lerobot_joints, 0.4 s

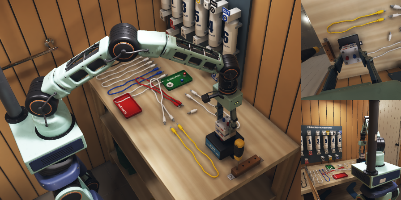R joints 28 52 0 66 2 60 -29, 594 -300 996, 4 0 -100, 0 100 0, 57. Torso joints 444. Base. Camera -32 -977 2037, 31 64 -70, 86 -50 -9
{"j1.pos": 28.3, "j2.pos": 52.3, "j3.pos": -0.4, "j4.pos": 66.0, "j5.pos": 1.5, "j6.pos": 60.0, "j7.pos": -29.4, "grip.pos": 41, "t1.pos": 443.7, "forward.pos": 0.0, "left.pos": 0.0, "turn_left.pos": 0.0}

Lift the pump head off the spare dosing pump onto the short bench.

{"j1.pos": 28.5, "j2.pos": 52.0, "j3.pos": -0.3, "j4.pos": 66.2, "j5.pos": 1.7, "j6.pos": 59.9, "j7.pos": -29.5, "grip.pos": 34, "t1.pos": 443.8, "forward.pos": 0.0, "left.pos": -0.2, "turn_left.pos": 0.0}
